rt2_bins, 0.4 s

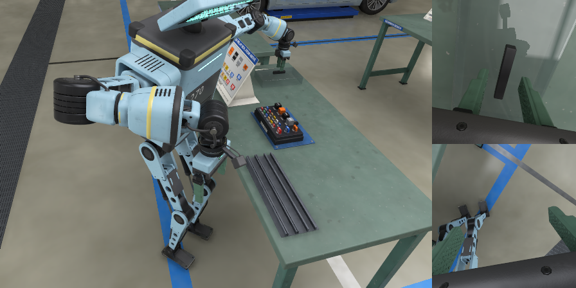R 372 -425 332, 0 0 -100, 0 -100 0, 110. L 149 848 91, 0 0 -100, 68 -73 -1, 40. Base. Camera 646 -942 952, -35 69 -64, 87 48 4

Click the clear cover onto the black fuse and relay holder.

0 128 128 128 128 128 128 0 128 127 108 128 128 128 162 128 128 128
